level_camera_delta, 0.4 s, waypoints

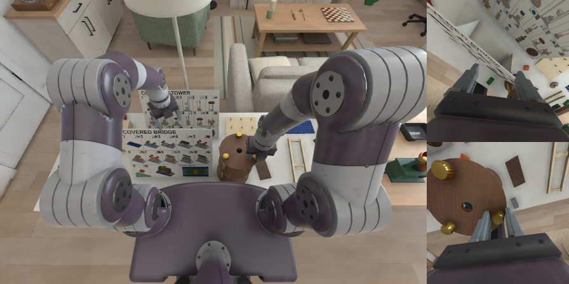R 163 623 263, 0 100 0, 100 0 -9, 33. L -184 593 411, 0 100 -1, 85 0 53, 80. Base. Head 0 62. Camera 1629, 0 88 47, 100 0 0

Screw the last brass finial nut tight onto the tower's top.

R500501500500582500481 L500500500 B500500500
